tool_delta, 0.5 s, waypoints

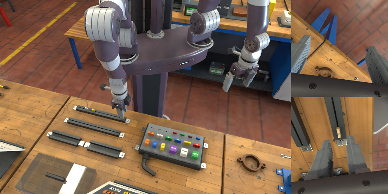R -110 784 607, 1 100 -1, 29 0 96, 26. L 402 639 642, 0 100 0, 96 0 29, 94. Base. Camera 855, 0 74 67, 100 0 0

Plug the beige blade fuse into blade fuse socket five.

R508500501500501500500 L500500500500500500500
